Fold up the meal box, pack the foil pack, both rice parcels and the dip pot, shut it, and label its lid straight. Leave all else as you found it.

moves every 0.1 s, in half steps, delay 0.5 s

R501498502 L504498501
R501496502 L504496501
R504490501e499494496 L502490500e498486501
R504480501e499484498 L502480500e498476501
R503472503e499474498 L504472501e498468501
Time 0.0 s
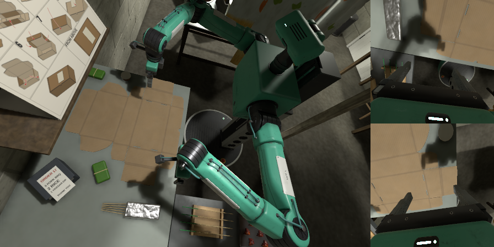C562 R498679394500600500512500599110e542636475 L534680284501600500511500599110e610635233

R501466502e499468498 L503466503e498462501
R502458500e499462496 L503458503e498456501
R502452500e499458496 L504450501e500450502
R503444503e499454496 L504444501e500444502
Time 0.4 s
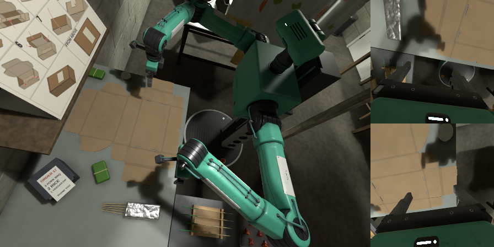C562 R498677394500600500512500599110e542634475 L533678284501600500511499599110e610633233

R503444503e499452496 L504444501e499442504
R501452502e499456496 L504450501e500448502
R501458502e499460496 L502456500e498454501
R502460500e499464496 L502460500e498458501
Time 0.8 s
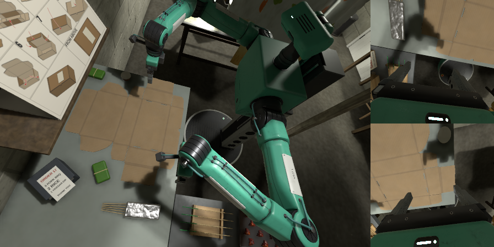C562 R498667394500600500512500599110e542625475 L534668284501600500511499599110e610625233

R502462500e499466498 L504462501e498460501
R503458503e499462498 L503458503e498456501
R503458503e499460498 L503458503e498454501
R503456503e499460496 L504456501e498452501
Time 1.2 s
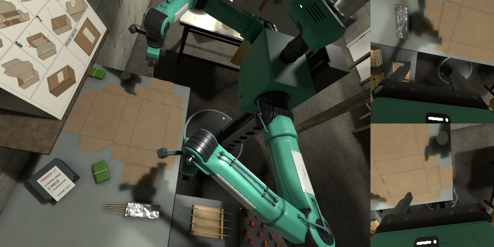C562 R498657394500600500512500599110e543615475 L533658284501600500511500599110e610614233

R502458500e499462496 L504456501e498454501
R502458500e499462496 L504458501e498456501
R501460502e499462496 L504460501e498456501
R503456503e499460498 L504456501e498454501
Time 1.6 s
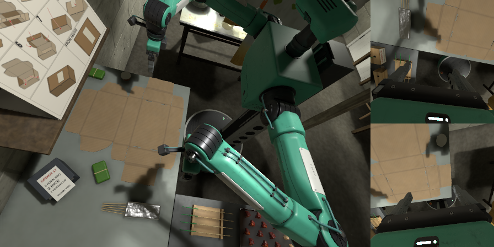C562 R498648394500600500512500599110e543607475 L534650284501600500511500599110e610606233

R503452503e499458496 L503452503e498450501
R503456503e499460496 L503456503e498452501
R502460500e499462496 L504460501e498456501
R502458500e499462496 L502458500e498454501
